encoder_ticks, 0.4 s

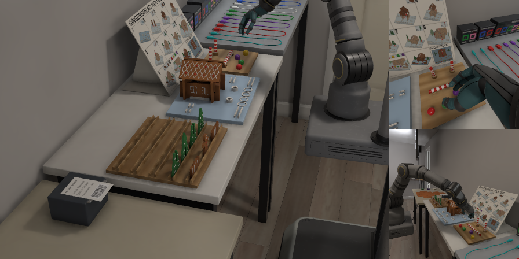R joints 58 30 8 80 36 57 -8, 465 -314 977, 23 62 -75, 70 -64 -32, 25, tips 12 20 104, 18 58 105, 4 59 105. Torso joints 487. Base. Camera 104 1679 1734, 24 -83 -51, -96 -26 -2
2712,2389,2135,2960,2456,2691,1960,25,12,20,104,18,58,105,4,59,105,487,0,0,2048

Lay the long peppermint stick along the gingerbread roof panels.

2689,2431,2161,2923,2410,2644,1796,25,13,21,104,18,58,105,3,59,105,487,0,0,2048
